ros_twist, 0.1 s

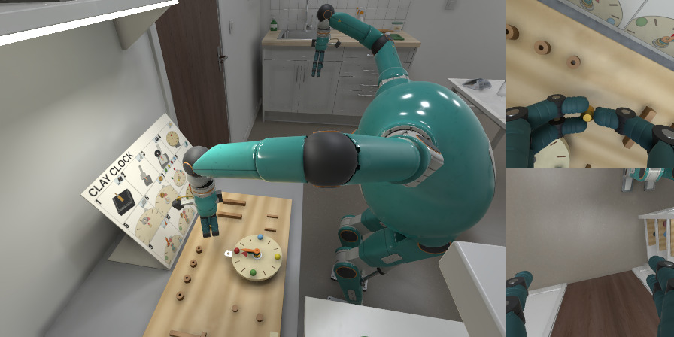R 386 -471 263, 0 0 -100, 0 100 0, 126, tips 0 -75 146, 12 74 147, -12 74 147. L 505 445 69, 0 0 -100, 55 -84 0, 4, tips 0 12 129, 12 -9 130, -12 -10 130. Base. Camera 208 841 645, 30 -73 -61, -93 -36 -3

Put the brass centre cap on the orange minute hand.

right_twist: {linear: {x: 0.000, y: 0.000, z: 0.000}, angular: {x: 0.00, y: 0.00, z: 0.00}}
right_gripper: {position: 0.126}
right_thumb: {thumb_x: 0.000, thumb_y: 0.000, thumb_z: 0.000}
right_index: {index_x: 0.000, index_y: 0.000, index_z: 0.000}
right_middle: {middle_x: 0.000, middle_y: 0.000, middle_z: 0.000}
left_twist: {linear: {x: -0.223, y: 0.025, z: -0.005}, angular: {x: 0.00, y: -0.06, z: -0.23}}
left_gripper: {position: 0.001}
left_thumb: {thumb_x: 0.000, thumb_y: 0.000, thumb_z: 0.000}
left_index: {index_x: 0.000, index_y: 0.000, index_z: 0.000}
left_middle: {middle_x: 0.000, middle_y: 0.000, middle_z: 0.000}
cmd_vel: {linear: {x: 0.000, y: 0.000}, angular: {z: 0.00}}
